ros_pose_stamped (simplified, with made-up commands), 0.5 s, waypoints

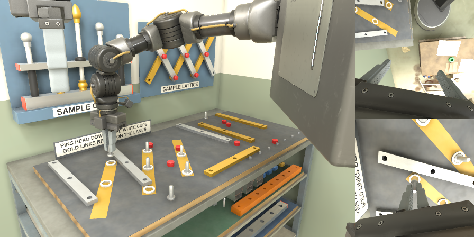R 591 -305 81, 0 0 -100, -94 34 0, 11. L 483 108 377, 0 0 -100, -54 84 0, 110. Camera 265 456 433, 13 -95 -30, -99 -14 1
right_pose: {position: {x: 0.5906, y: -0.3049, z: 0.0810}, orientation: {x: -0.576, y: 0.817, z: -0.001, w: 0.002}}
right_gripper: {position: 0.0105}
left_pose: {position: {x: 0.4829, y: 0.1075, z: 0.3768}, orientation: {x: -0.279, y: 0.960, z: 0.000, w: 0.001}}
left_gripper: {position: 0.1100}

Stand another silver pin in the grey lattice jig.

right_pose: {position: {x: 0.5911, y: -0.3040, z: 0.0651}, orientation: {x: -0.576, y: 0.817, z: -0.001, w: 0.002}}
right_gripper: {position: 0.0004}
left_pose: {position: {x: 0.4831, y: 0.1084, z: 0.3766}, orientation: {x: -0.279, y: 0.960, z: 0.000, w: 0.000}}
